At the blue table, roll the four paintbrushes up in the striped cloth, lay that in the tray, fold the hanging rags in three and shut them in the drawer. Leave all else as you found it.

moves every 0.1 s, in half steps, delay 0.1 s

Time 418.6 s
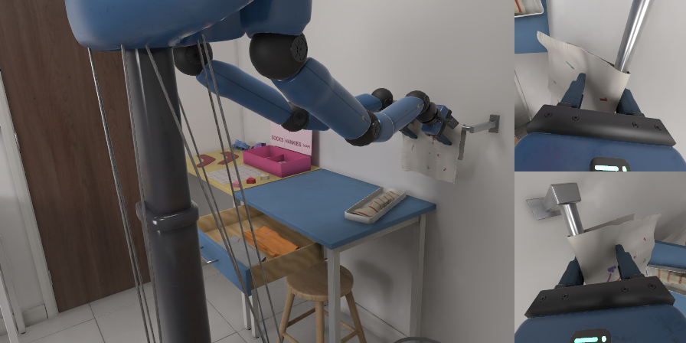C517 R659583599570557543451582470055e562554517 L641583629570557543549418530053e524554580

R485500491 L486494492
R485500491 L487496491
R483500492 L487496491
R486500492 L487496491
R487502494 L489496493
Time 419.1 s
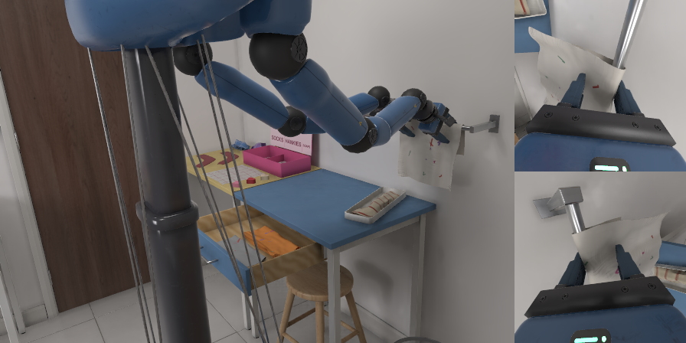C517 R656581597570557543451582471055e559559515 L638581627570557543549418530053e521559578

R489502493 L492496495
R490502495 L492498495
R490502495 L492498495
R490502495 L492498495
hold
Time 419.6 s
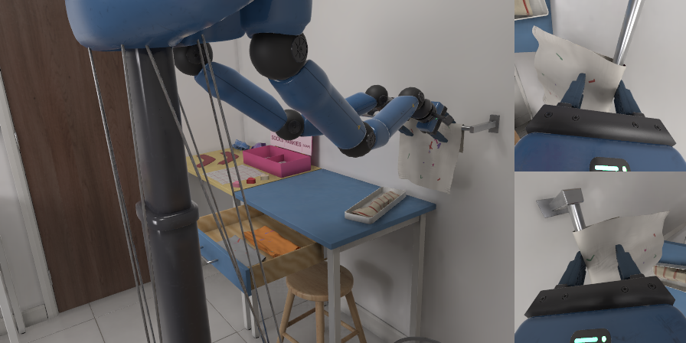C517 R654580596570557543452582471055e558561514 L636580626570557543549418530053e520561577

hold
hold
hold
L498502497500500500497
hold
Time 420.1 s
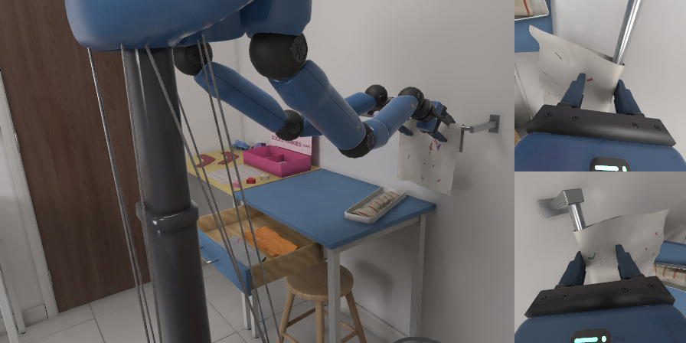C517 R654580596570556543452583471055e558561514 L636580626570557543548418530053e520561577

hold
hold
L496506498499500503497
hold
R496508498 L496506498499500503497
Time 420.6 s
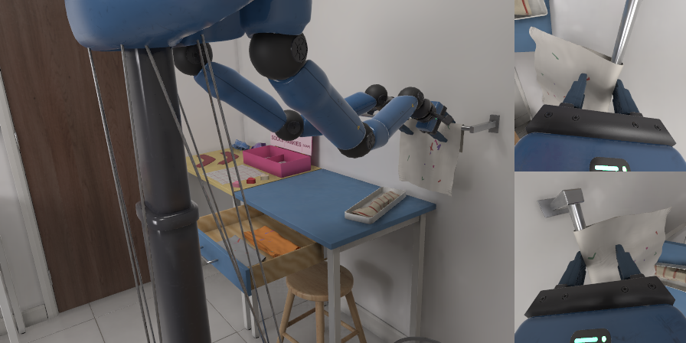C517 R654580596570556543452583471055e558561514 L636579626570556543548417529049e520561577

hold
L496508498498500501497
hold
L495510496499500503497
hold
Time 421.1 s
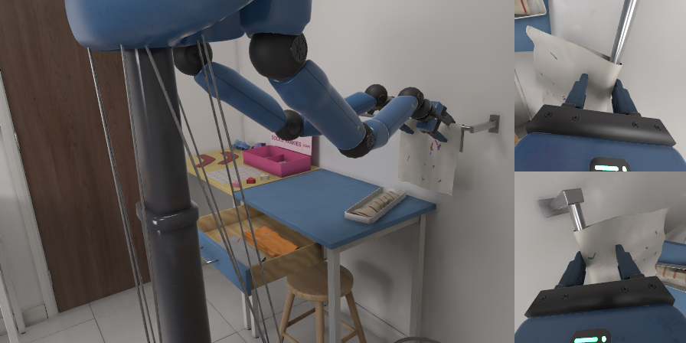C517 R654580596571556543452583471055e558561514 L636578626571556543548417529044e520561577

L493512497498500504497
hold
L493512497498500504497
hold
L493514497498500504497
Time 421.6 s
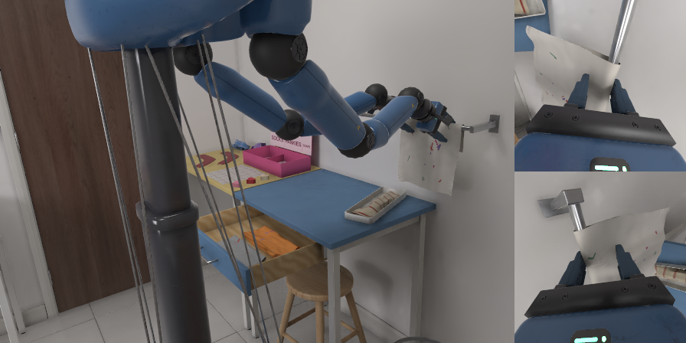C517 R654580596571556543452583471055e558561514 L637578626571556543548417529041e520561577

hold
L492514495498500504497
hold
L492516495499500506497
hold
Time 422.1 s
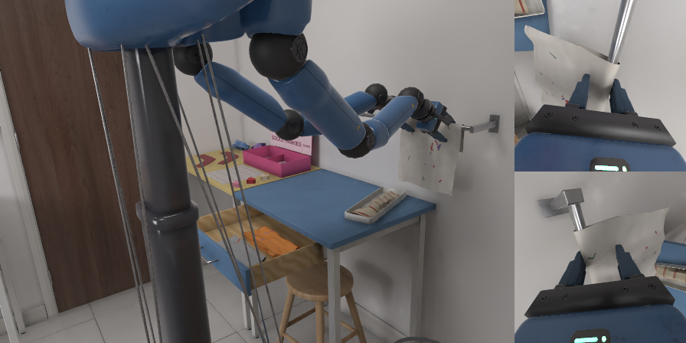C517 R654580596571556543452583471055e558561514 L637578626571555543547417529037e520561578

L492516495498500504497
hold
L492518495498500504497
L492516495
L492514495497500507497
L493512497
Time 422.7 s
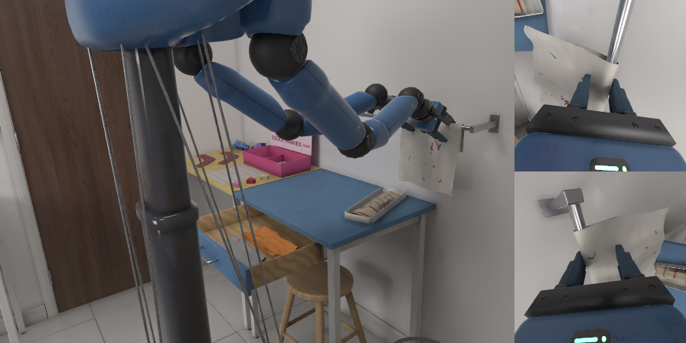C517 R654580596571556543452583471055e558561514 L637578627572555543547416529036e520561578

L496510498498500504497
L497508499
L497506499498500504497
L500504500
L500502500499500503497
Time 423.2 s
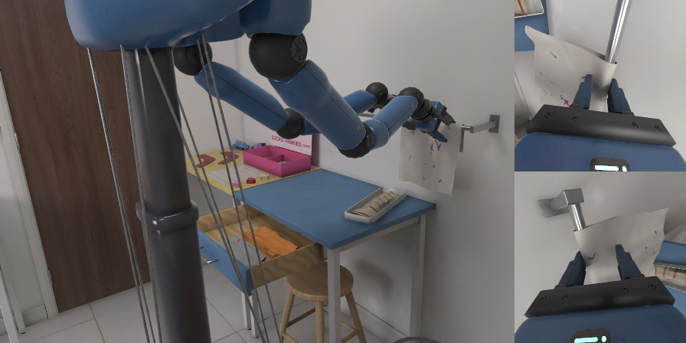C517 R654580596571556543452583471055e558561514 L637577627571556543548417529031e521560578

L501498502
L503498501499500503497
L503498501
L501498502500500500497
hold
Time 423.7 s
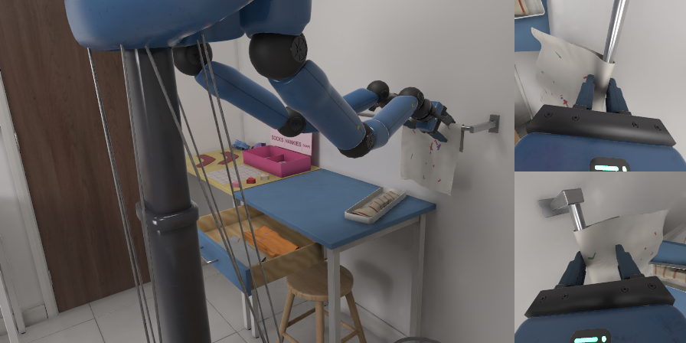C517 R654580596571556543452583471055e558561514 L638576627570557543549418529023e522558578

L500500500500500500497
hold
L499502498498500501497
hold
L497504499500500500497
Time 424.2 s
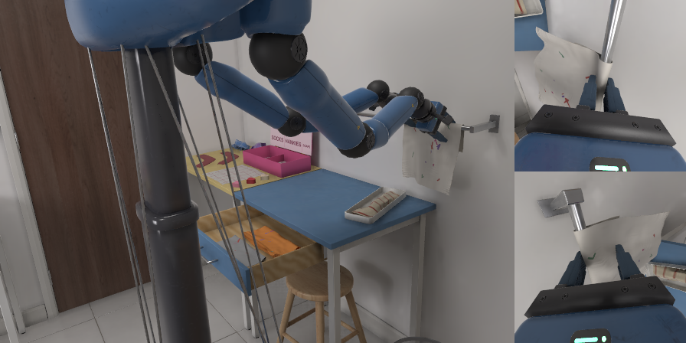C517 R654580596571556543452583471055e558561514 L638576627570557542549418530019e522558578

hold
L497504499499500503497
hold
hold
hold
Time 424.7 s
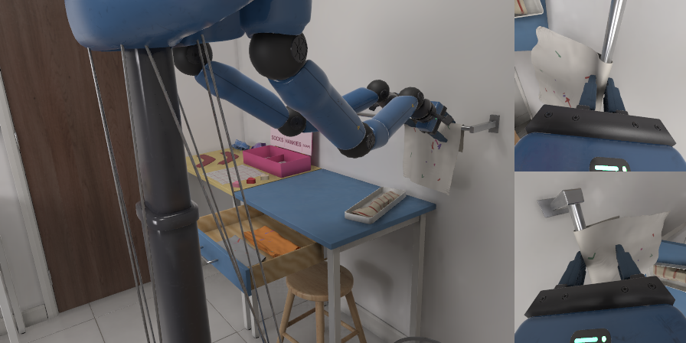C517 R654580596571556543452583471055e558561514 L638576627570557542549418530019e522558578

hold
hold
hold
hold
hold
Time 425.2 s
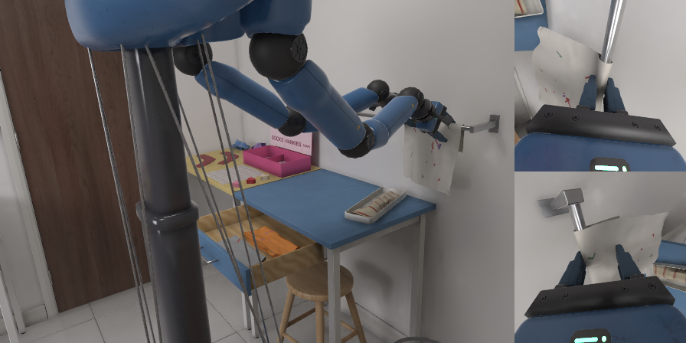C517 R654580596571556543452583471055e558561514 L638576627570557542549418530019e522558578

hold
hold
hold
hold
hold
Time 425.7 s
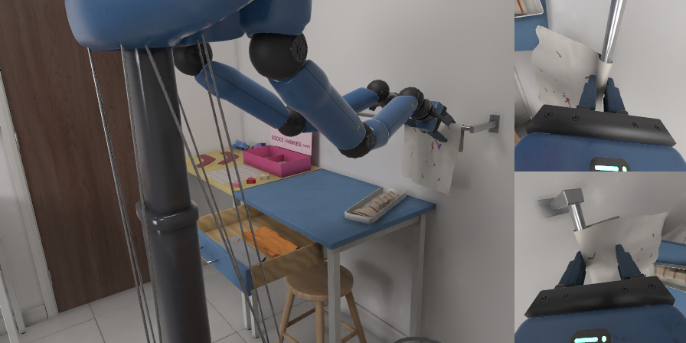C517 R654580596571556543452583471055e558561514 L638576627570557542549418530019e522558578

hold
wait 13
R493508497498500501496 L497504499500500500496
hold
R496508498
hold
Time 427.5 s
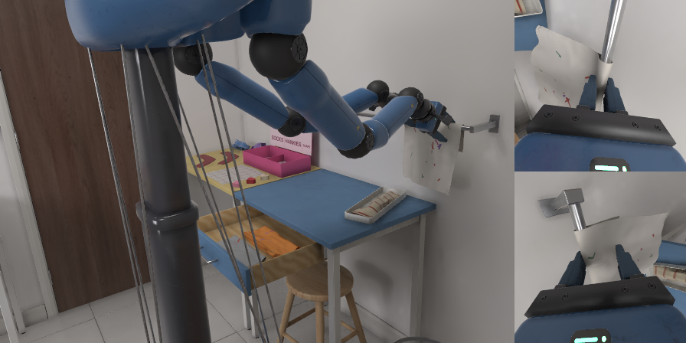C517 R654579596571556543452583471052e558561514 L638576627571557542548418529018e522558578

R495512496498500504496
hold
R493514497498500504496
hold
R493516497498500504496
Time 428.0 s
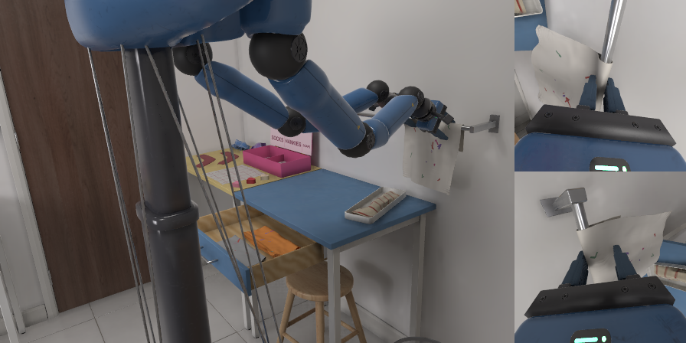C517 R654579596571556543452583471047e558561514 L638576627571557542548418529018e522558578

hold
R492518495498500504496
hold
R492520495496500505496
hold
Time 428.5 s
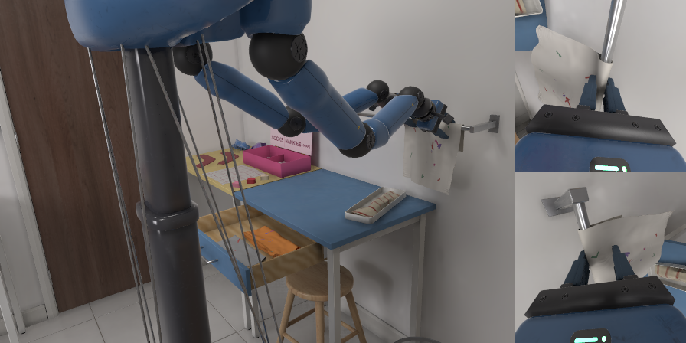C517 R655578596571555544453584472041e558561514 L638576627571557542548418529018e522558578

R490520495496500505496
hold
R490522495496500505496
hold
R490524495497500507496
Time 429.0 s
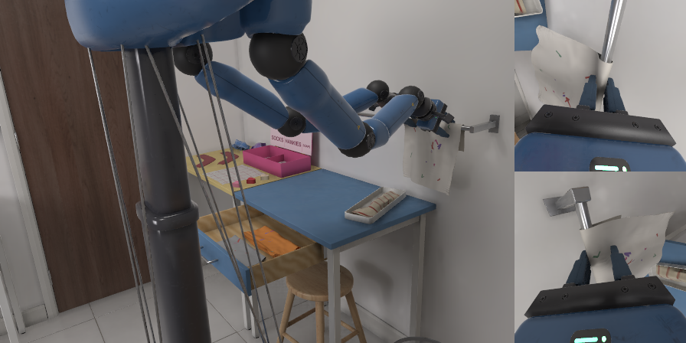C517 R655578596572554544453584472038e558561514 L638576627571557542548418529018e522558578

hold
R489524493494500506500
R491522494
R492520495495500508496
R493518497
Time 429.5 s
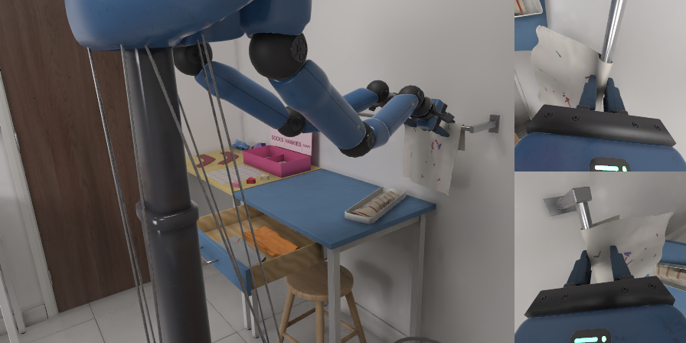C517 R655577596571555544453584471035e558561515 L638576627571557542548418529018e522558578

R495518496496500505496
R496514498
R496514498496500505496
R497510499
R499510498498500504496
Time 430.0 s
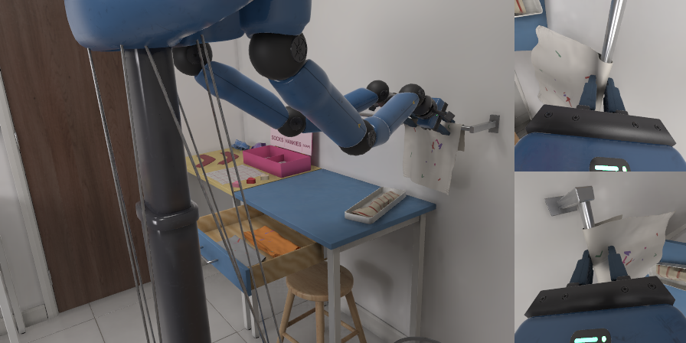C517 R655577597571556543452583471030e559559515 L638576627571556542548417529018e522558578

R500506500
R500506500498500504496
R500504500
R497506499497500502496
hold
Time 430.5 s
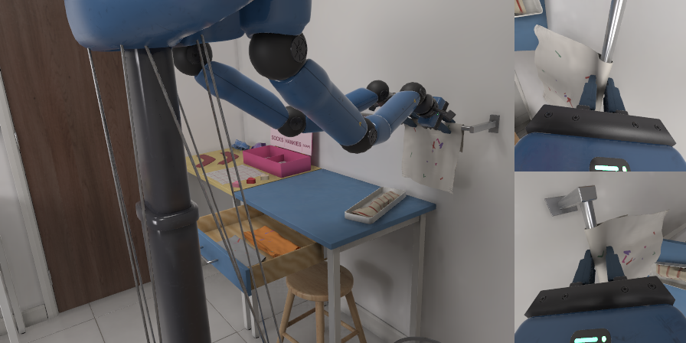C517 R656576597571556543452583470021e560558516 L638576627571557542548418529018e522558578

R497510499499500503496
hold
R496510498498500501496 L499504498
hold
hold
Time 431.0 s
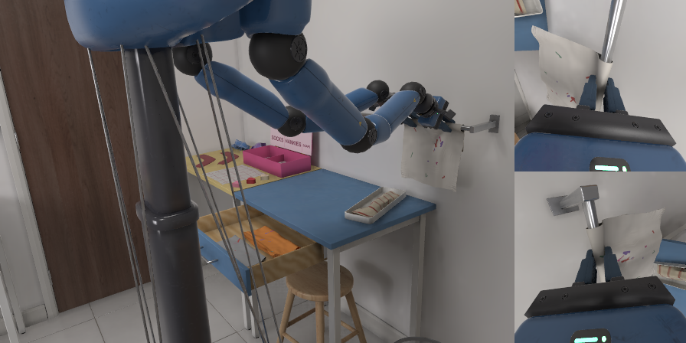C517 R656576597571556543452583471019e560558516 L638576627571557542548418530018e522558578

R497512499498500504500
R497510499498500504505 L499504498499500503505
R496510498
R493508497
R492506495 L499504498500500500500
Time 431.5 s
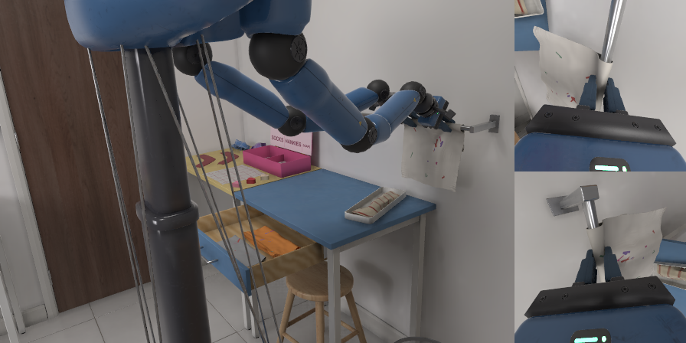C517 R656576597571556543452583471018e560558516 L638576627570557542549418530018e522558578

R491506496
R491504496
R490504495 L497502499
R490502495
R490502495 L496502498
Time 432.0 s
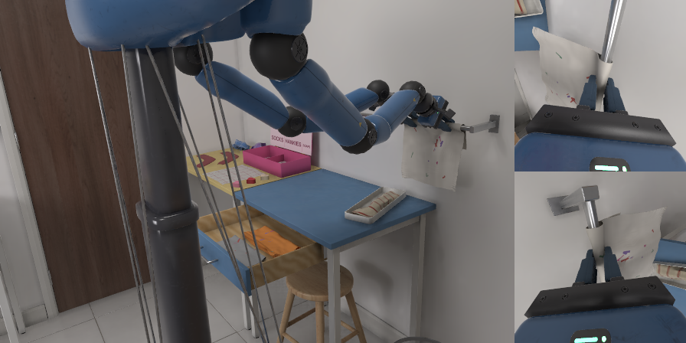C517 R655575597571556543452583471018e559559515 L638576627570557542549418530018e522558578

R489500493 L496500498
L495500496
R490500495 L493498497
R487500494 L492496495
hold
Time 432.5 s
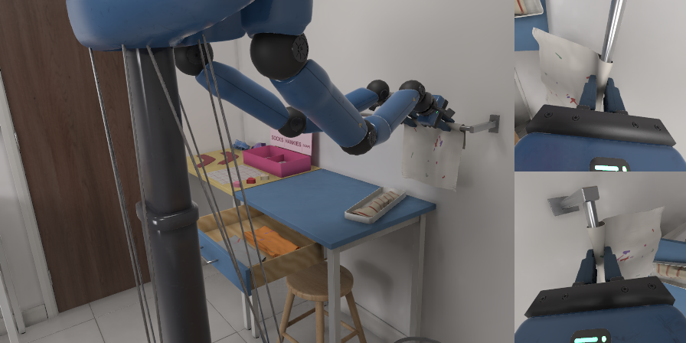C517 R655575596570557543451582471018e559560515 L638576627570557542549418530018e522559578

R487500494 L491494494
R487498494 L489492493
hold
R491502494498500501505 L491492494
R495502496498500501505 L492494495
